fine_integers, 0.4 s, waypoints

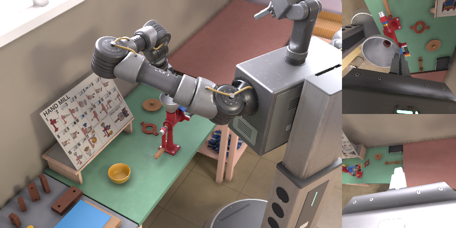R 511 -272 1112, 61 45 -65, 60 -80 0, 0. L 429 253 959, -2 -20 -98, 100 -5 -1, 3. Base. Camera -634 892 1908, 64 -40 -65, -53 -85 0
51117,-27243,111209,-25045,-8352,-11499,0,42881,25310,95897,21809,20689,-2303,337,0,0,0

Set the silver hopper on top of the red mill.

51104,-27241,111217,-25044,-8353,-11501,47,42916,25309,95422,21811,20697,-2327,366,6,0,0
